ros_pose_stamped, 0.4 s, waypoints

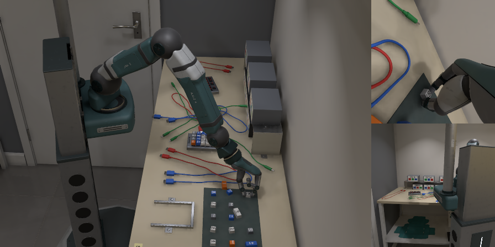R 484 -415 17, -11 -39 -92, 96 -27 0, 4, tips 16 33 124, 16 60 125, 6 44 66. Base. Camera -10 -1475 1184, 19 78 -60, 97 -24 0
pose: {position: {x: 0.4839, y: -0.4147, z: 0.0172}, orientation: {x: 0.781, y: 0.590, z: -0.162, w: 0.124}}
gripper: {position: 0.0039}
thumb: {thumb_x: 0.0160, thumb_y: 0.0331, thumb_z: 0.1242}
index: {index_x: 0.0159, index_y: 0.0598, index_z: 0.1254}
middle: {middle_x: 0.0062, middle_y: 0.0442, middle_z: 0.0662}
base: {forward: 0.0000, left: 0.0000, turn_left: 0.000}

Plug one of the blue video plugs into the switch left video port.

pose: {position: {x: 0.4844, y: -0.4135, z: 0.0155}, orientation: {x: 0.726, y: 0.632, z: -0.206, w: 0.178}}
gripper: {position: 0.0000}
thumb: {thumb_x: 0.0169, thumb_y: 0.0384, thumb_z: 0.1226}
index: {index_x: 0.0161, index_y: 0.0544, index_z: 0.1236}
middle: {middle_x: 0.0062, middle_y: 0.0442, middle_z: 0.0642}
